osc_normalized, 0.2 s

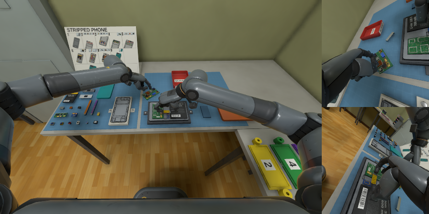R 491 -30 844, 0 1 -100, 18 98 1, 21, tips 17 20 108, 26 70 110, 6 45 64, -14 43 57. L 639 115 838, -5 5 -100, -67 74 7, 0, tips 35 -77 95, 30 -110 121, 6 -40 65, -13 -38 59. Base. Head 0 52. Camera 126 0 1338, 62 0 -78, -1 -100 0

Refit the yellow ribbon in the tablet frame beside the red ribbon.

[-0.049, 0.046, -0.052, 0.008, -0.001, 0.028, 0.88, 0.000, 0.000, 0.000, 0.000, 0.000, 0.000, 0.000, 0.000, 0.000, 0.000, 0.000, 0.000, 0.000, 0.000, 0.000, 0.000, 0.000, 0.000, 1.00, 0.000, 0.000, 0.000, 0.000, 0.000, 0.000, 0.000, 0.000, 0.000, 0.000, 0.000, 0.000, 0.000, 0.000, 0.000, 0.000, 0.000]
